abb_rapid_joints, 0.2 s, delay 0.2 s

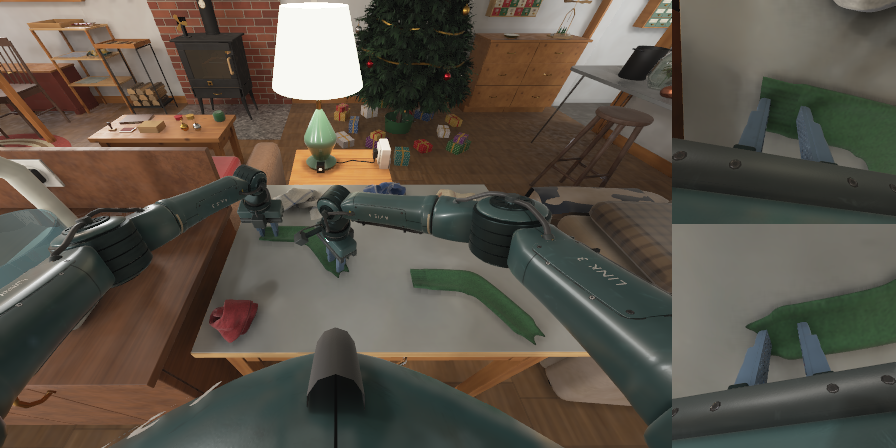R joints 73 5 -98 62 -101 74 -65, 508 0 775, 0 0 -100, 82 57 0, 30. L joints 67 20 -78 48 -112 71 28, 621 202 776, 13 0 -99, 0 -100 0, 30. Torso joints 390. Base. Head 0 45. Camera 110 0 1320, 71 0 -71, 0 -100 0
T_ROB_R: MoveAbsJ [73.0,5.0,-98.3,61.8,-100.9,73.9,-64.9], vmax, fine, tool0;
T_ROB_R: g_MoveTo 30.5;
T_ROB_L: MoveAbsJ [66.6,20.3,-78.1,47.8,-112.3,71.1,28.4], vmax, fine, tool0;
T_ROB_L: g_MoveTo 30.5;
Set_torso [389.8];
Set_base [0.0,0.0,0.0];
Set_head [0.0,45.1];

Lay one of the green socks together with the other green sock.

T_ROB_R: MoveAbsJ [72.9,4.9,-98.4,61.6,-101.0,73.7,-65.0], vmax, fine, tool0;
T_ROB_R: g_MoveTo 23.5;
T_ROB_L: MoveAbsJ [66.5,20.1,-78.2,47.4,-112.4,70.8,28.2], vmax, fine, tool0;
T_ROB_L: g_MoveTo 23.5;
